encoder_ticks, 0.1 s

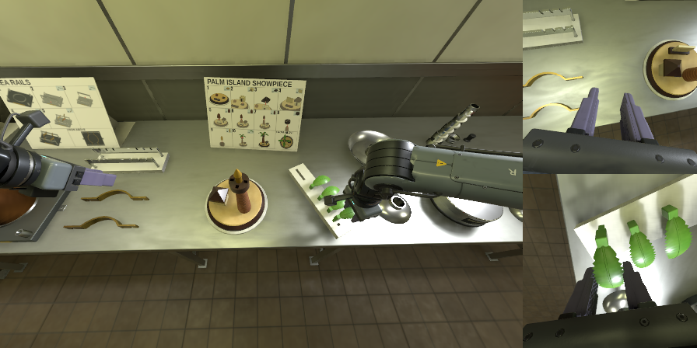R joints 125 42 -130 119 -75 8 -125, 437 -298 105, 5 -20 -98, 97 23 0, 36. L joints 152 74 -126 118 -79 14 -65, 467 377 284, 43 -15 -89, -32 -95 0, 32. Torso joints 553. Base. Camera 231 -2 635, 56 -1 -83, -2 -100 0
3470,2530,565,3398,1193,2141,630,36,3779,2888,611,3389,1150,2209,1313,32,553,0,0,2048

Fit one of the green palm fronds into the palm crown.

3472,2480,595,3399,1176,2192,779,30,3778,2889,611,3391,1151,2208,1313,32,554,0,0,2048
